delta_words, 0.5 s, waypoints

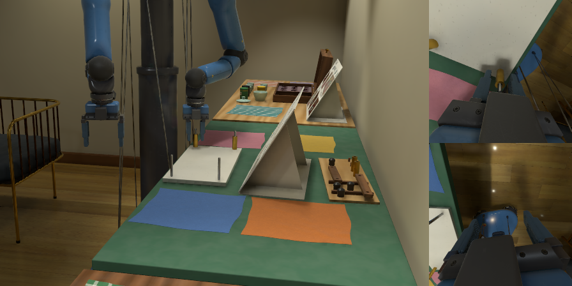R -331 410 1533, 0 100 0, -100 0 -7, 94. L -64 484 1900, 0 100 0, -100 0 -9, 39. Base. Camera 1338, 0 26 97, 100 -2 0

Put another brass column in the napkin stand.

R up 2 L up 30 open 1 B500500500
